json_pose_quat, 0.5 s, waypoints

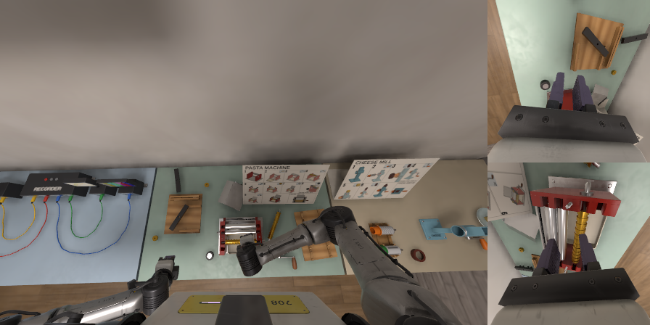R 151 -24 1067, 25 -3 -97, -94 -27 -23, 35. L 77 305 1105, 32 21 -92, 95 -5 32, 18. Base. Head 0 69. Camera 216 0 1875, 36 0 -93, 0 -100 0
{"right": {"position": [0.151, -0.024, 1.067], "rotation": [0.065, -0.788, 0.602, -0.108], "gripper": 0.035}, "left": {"position": [0.077, 0.305, 1.105], "rotation": [0.040, 0.698, 0.689, 0.192], "gripper": 0.018}, "base": [0.000, 0.000, 0.000], "head": [0.002, 1.200]}

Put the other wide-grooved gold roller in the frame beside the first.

{"right": {"position": [0.201, -0.132, 1.070], "rotation": [0.014, -0.906, 0.384, -0.175]}, "head": [0.005, 1.200]}
